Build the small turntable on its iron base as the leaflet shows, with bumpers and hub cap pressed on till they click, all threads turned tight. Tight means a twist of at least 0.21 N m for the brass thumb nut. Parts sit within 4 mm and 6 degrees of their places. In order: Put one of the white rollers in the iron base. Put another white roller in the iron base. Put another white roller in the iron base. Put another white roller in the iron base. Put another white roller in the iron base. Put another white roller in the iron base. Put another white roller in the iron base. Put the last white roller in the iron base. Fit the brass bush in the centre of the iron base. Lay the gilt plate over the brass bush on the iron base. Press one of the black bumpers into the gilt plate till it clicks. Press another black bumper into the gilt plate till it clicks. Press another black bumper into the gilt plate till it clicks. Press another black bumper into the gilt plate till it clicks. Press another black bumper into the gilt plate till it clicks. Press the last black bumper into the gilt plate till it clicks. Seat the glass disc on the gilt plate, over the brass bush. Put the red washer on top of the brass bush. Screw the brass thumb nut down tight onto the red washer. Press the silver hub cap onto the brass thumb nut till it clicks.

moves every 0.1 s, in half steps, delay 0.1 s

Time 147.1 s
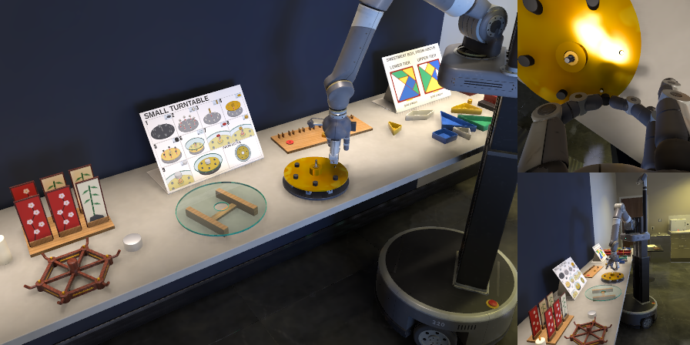C531 R562719636501600504523496597010t500486658i530604673m500519659r470594676e603560643

hold
hold
R497504496r500501500
R496510493502500500500t500509494m500487494
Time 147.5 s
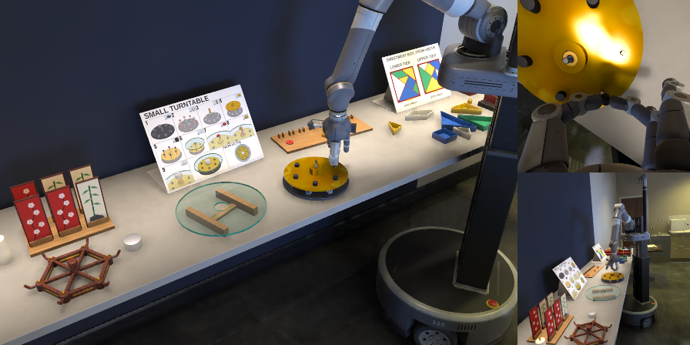C531 R562719636501600503524496597010t500486658i530606671m500519659r470593677e603561643

R499512494
R502512498
R500514502
R500516502
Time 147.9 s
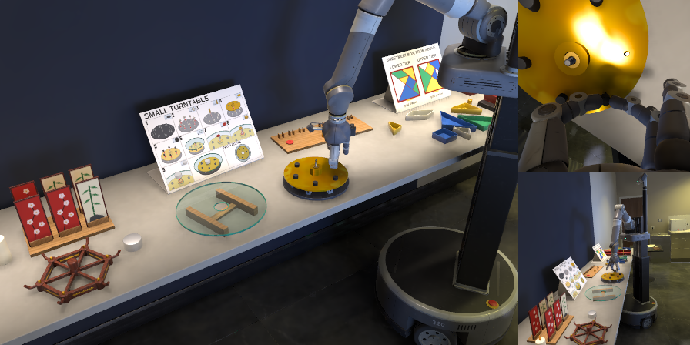C531 R562722634501600504524495597010t500486658i530607671m500519659r470594676e602563641

R500518500
R500518500
R501520504t500509495i500499500
R501524506t500511494m500484493
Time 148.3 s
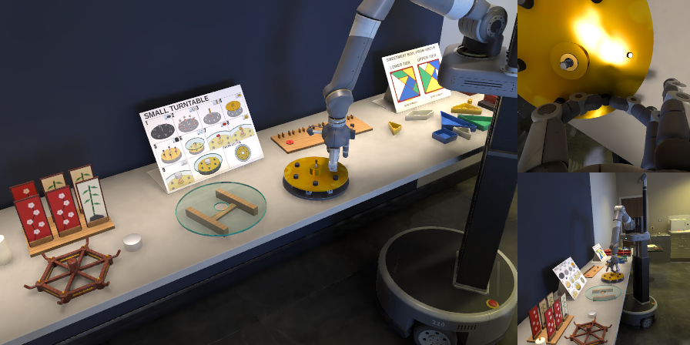C531 R561725634501600504524496597010t500486657i530607671m500519659r470594677e601566641

R501522504t500512493i500498501m500481491
Rt500514492i500495503m500478490
Rt500516491m500475489
Rt500518490m500473487
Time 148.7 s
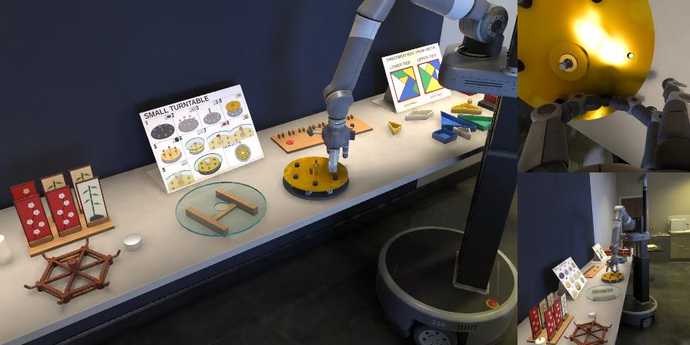C531 R561725634500600504523496597011t500485657i530605672m500519657r470594677e601566641

Rt500514492i500499500m500478490
R501508504t500505498i500501499m500492498
R501498506500498498500t500499500i500502499m500500501
R501498504t500498500m500502500
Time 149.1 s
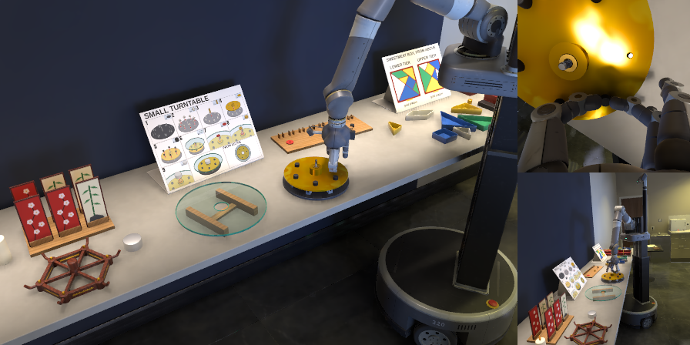C531 R561725635501600504523496597010t500485657i530602673m500519657r470594677e601566641

R503496504500502500500t500496500m500504500
R503474504t500495500m500505500
R504450511500506500500t500490500i500510493m500504501r500515492e516458521
R514444548500522500500i500513491m500501502r500520489e518448539
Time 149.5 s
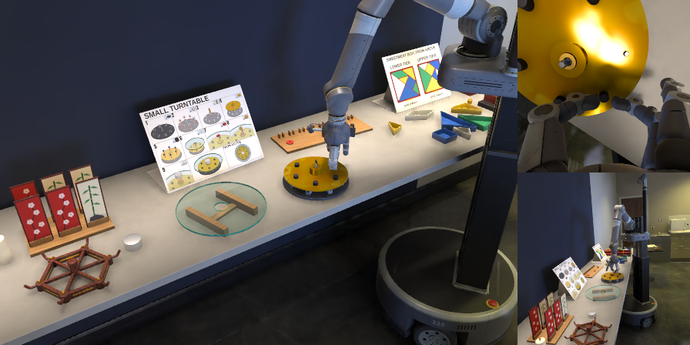C531 R561721635501600504524496597019t500481657i530603673m500523657r470595676e602564641

R528454590500538500500i500517488m500500502r500523485
R534470611498546500500i500513490m500500502r500516489
R537486617498550498500i500508493r500511492
R538496621500552498500i500503497r500506495
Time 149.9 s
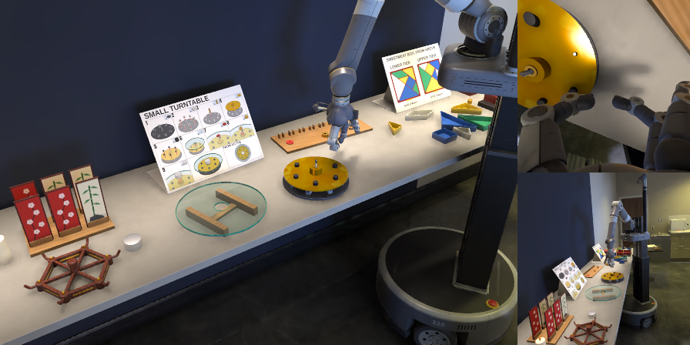C531 R568712655501600503551496586027t500474657i530622660m500524660r470620661e605553652

R536498621502552500500t500500501i500505496
R538498621502552500500i500503497r500503497
R540500621500552500500i500504496
R539500623500552500500
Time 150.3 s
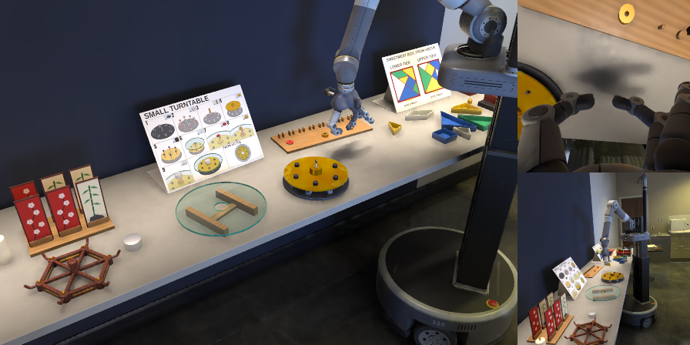C531 R576712682503600503581496558027t500473658i530623659m500524660r470622660e606550668

R536500621500552500500r500504496e509498588
R538502619500552500500e514502589
R538504619500550500500e514506583
R537512615500548500500r500504496e511514577
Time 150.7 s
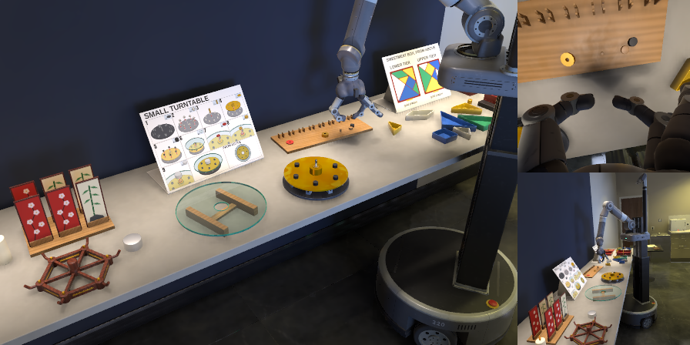C531 R585712708504600501598496522027t500473658i530625657m500524660r470622659e608549687

R533522606500544500500e508524574
R526534582500536500500e500534563
R519542557502526500500e494540550
R510544531502512500500
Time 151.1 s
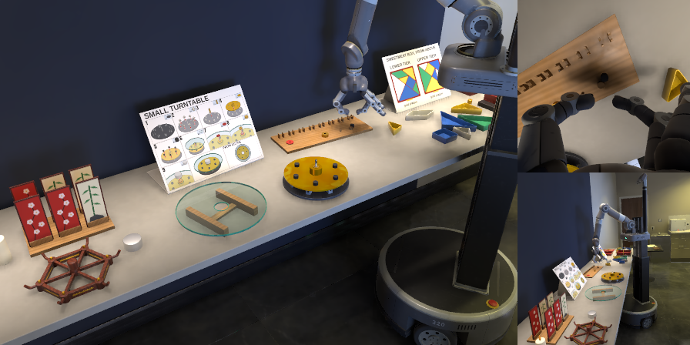C531 R592718729504600499600496491027t500473658i530625657m500524660r470622659e610554703

R504538509500504500500
R500520502
hold
hold
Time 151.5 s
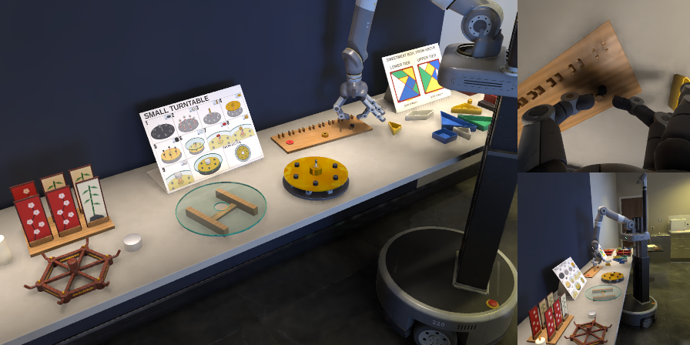C531 R593725732504600499599496487027t500473658i530625657m500524660r470622659e609561709

R500514498
R502530498
R502534500
R500528500
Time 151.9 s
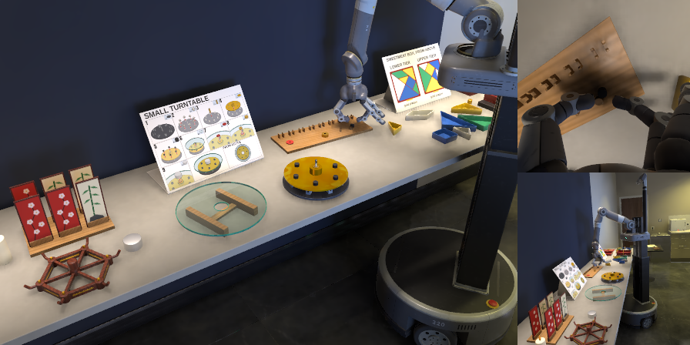C531 R593729731504600499599496487027t500473658i530625657m500524660r470622659e607564710

R500520500
R500514500
hold
hold
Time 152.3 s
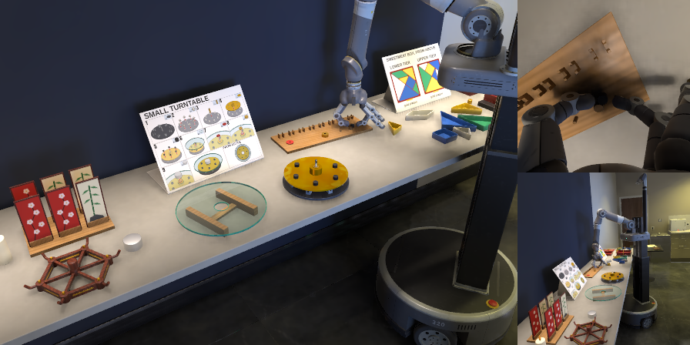C531 R593733731504600499599496487027t500473658i530625657m500524660r470622659e606568712

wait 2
Rt500504500m500496500r500503497
Rt500505500m500495500
Rm500495500
Rt500504500m500495500
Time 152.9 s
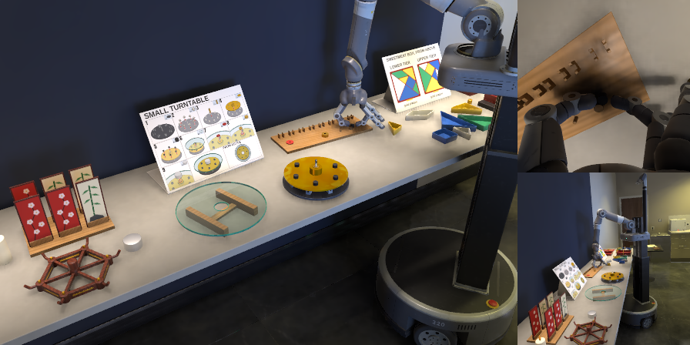C531 R593733731504600499599496487020t500477658i530625657m500521660r470621660e606568712

Rt500503500m500495500
Rt500503500m500495500
Rt500504500m500498500
Rt500505496i500497503m500490494r500502498
Rt500512492i500493506m500479487r500498501
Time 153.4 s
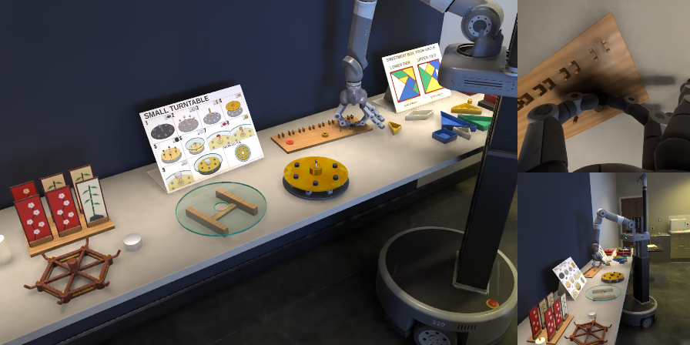C531 R593733731504600499599496487013t500480659i530625657m500516661r470621660e606568712

Rt500517488i500493506m500472480r500495504
R500496500t500516490i500492506m500474483r500494505
R500474498t500518489i500492506m500472481r500495503
R497446495502498500500i500492506m500471481r500496502
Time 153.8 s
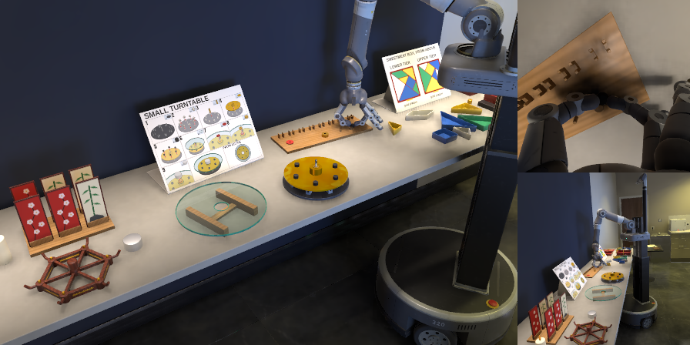C531 R593733731504600499599496487010t500481658i530617663m500515659r470613667e606568712

R490418480502484500500i500492505r500497502
R480406459500468500500i500492505r500492505
R467424437500452498500i500492505r500492505
R458452421500440498500i500492505r500495503e506462436
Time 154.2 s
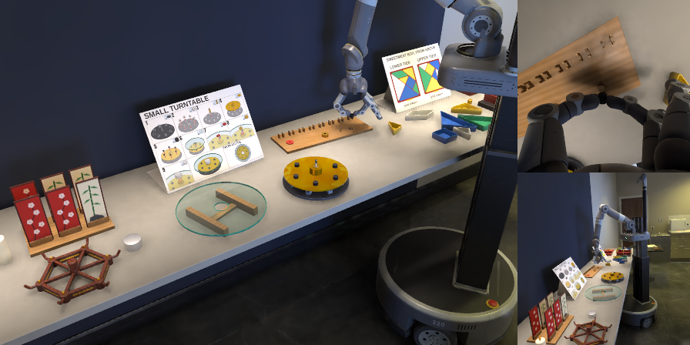C531 R590716727503600501600497500010t500481658i530607670m500514660r470608670e610554702

R452476414500434498500i500492504r500497502
R453492416500432498500
R453500416500434498500
R453500416500434500500i500497501r500500499
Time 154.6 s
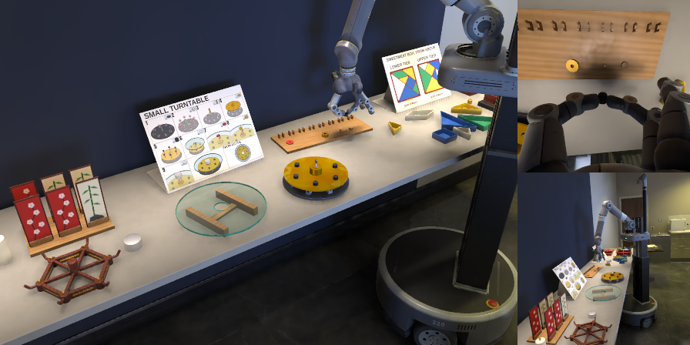C531 R580709709503600503588496547010t500481658i530598675m500514660r470602674e610548689

R453500416500434500500
R455500415500434500500i500498501r500499500
R455500415498434500500r500495502
R453500418498436500500
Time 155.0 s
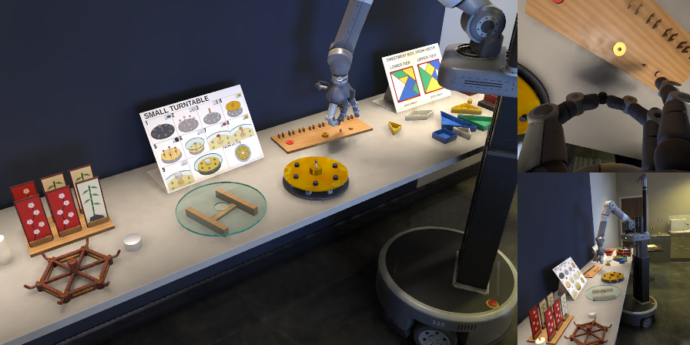C531 R570710690502600504554495584010t500481658i530595676m500514660r470601673e606550678

R453500416500436500500e490512471
R455500415500434500500r500497501
R455500417500434500500
R455502417500434500500
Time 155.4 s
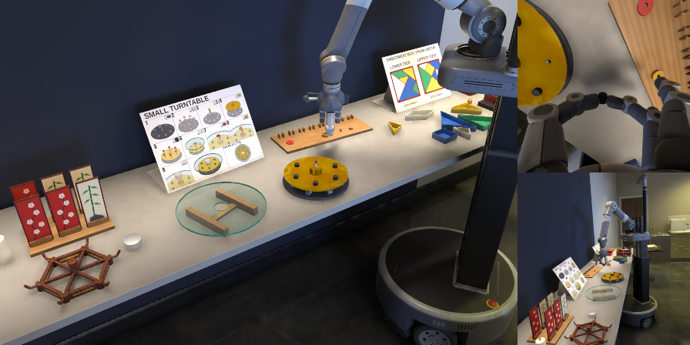C531 R559710672500600505506495600010t500481658i530595676m500514660r470596675e604552671

R455508419498438500500
R459514425498442500500
R465524438500450500500
R472532451500460502500
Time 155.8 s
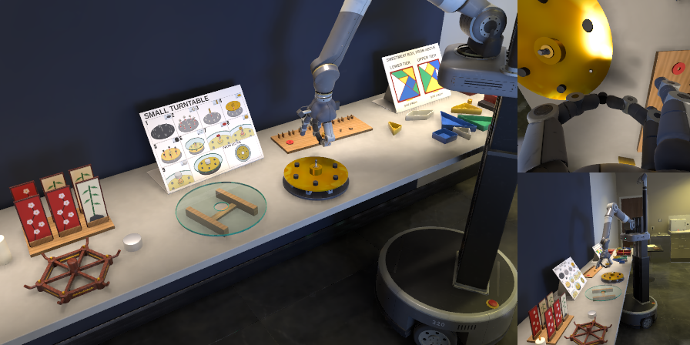C531 R550711654499600504458496591010t500481658i530595676m500514660r470595676e600558665

R484538471498476502500
R494534491
R500520500
R500506502500500500500
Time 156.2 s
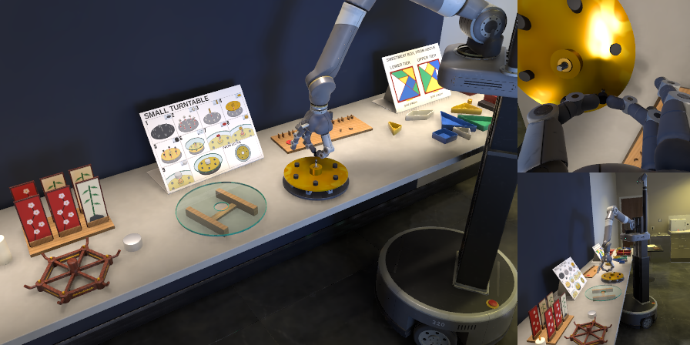C531 R545719647498600504441496581010t500481658i530595676m500514660r470595676e596566662

R500500500
hold
R500500502
R500508502
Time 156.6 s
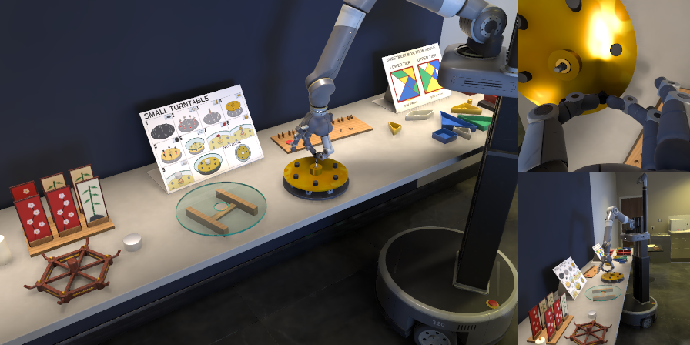C531 R545720647498600504441496581010t500481658i530595676m500514660r470595676e596567662

R500516502
R500518502
R500516502
R500518500
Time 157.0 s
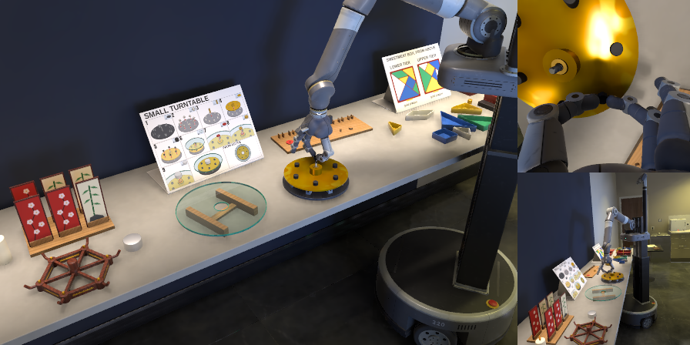C531 R545723647498600504441496581010t500481658i530595676m500514660r470595676e595569662

R500518500
R500518500
R498522500
R498524500
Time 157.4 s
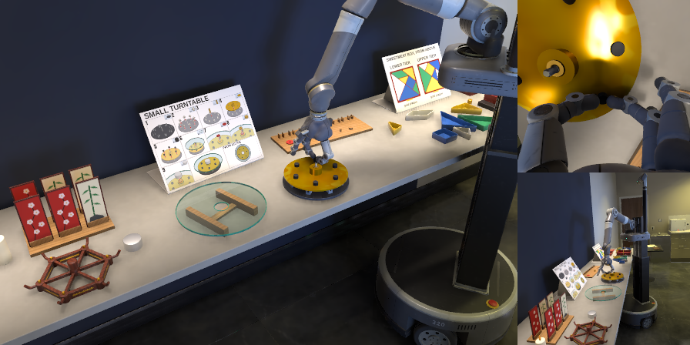C531 R545725647497600503441496581010t500481658i530595676m500515660r470595676e594571662

R500522500500502500500
R500522500
hold
hold
